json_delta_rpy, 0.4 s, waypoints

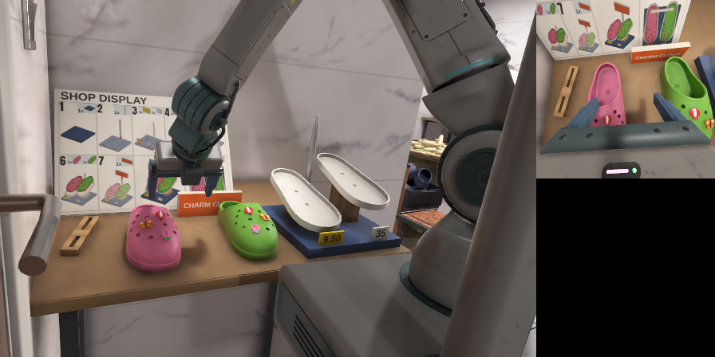R 467 306 917, 59 2 -81, 4 -100 1, 99. Camera -249 419 1159, 89 -36 -27, -35 -93 11

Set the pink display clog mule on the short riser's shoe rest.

{"arm": {"position": {"x": 2.1, "y": 51.7, "z": -32.7}, "rotation": {"roll": -0.2, "pitch": 3.1, "yaw": -1.8}}}
